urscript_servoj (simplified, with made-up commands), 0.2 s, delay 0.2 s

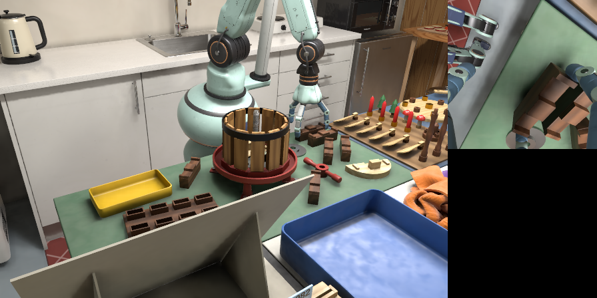R joints -19 10 138 -11 21 31, 287 99 33, 4 -1 -100, 100 -4 4, 125, tips 0 -73 147, 60 34 147, -60 33 147. Torso joints 243. Base. Camera 1138 -778 576, -74 48 -47, 54 84 -1
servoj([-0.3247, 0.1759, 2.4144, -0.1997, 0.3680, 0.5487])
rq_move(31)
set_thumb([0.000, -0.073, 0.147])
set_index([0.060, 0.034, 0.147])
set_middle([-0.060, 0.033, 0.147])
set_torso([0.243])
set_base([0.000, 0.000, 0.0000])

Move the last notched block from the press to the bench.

servoj([-0.3209, 0.1828, 2.4177, -0.1992, 0.3559, 0.5483])
set_thumb([0.000, -0.074, 0.146])
set_index([0.061, 0.035, 0.147])
set_middle([-0.061, 0.034, 0.147])
